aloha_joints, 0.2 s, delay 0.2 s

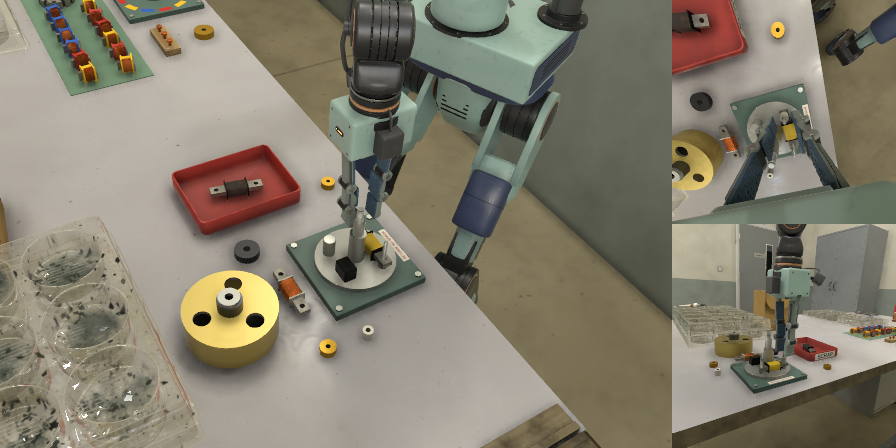R joints 17 34 36 111 -29 44 -31, 474 91 82, 0 -1 -100, -92 40 0, 28. Torso joints 319. Base. Camera 1084 451 755, -59 -39 -71, -59 80 5
[0.296, 0.598, 0.626, 1.945, -0.505, 0.763, -0.539, 0.21, 0.319, 0.000, 0.000, 0.000]

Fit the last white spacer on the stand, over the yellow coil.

[0.325, 0.501, 0.701, 1.829, -0.394, 0.959, -0.615, 0.21, 0.319, 0.000, 0.000, 0.000]
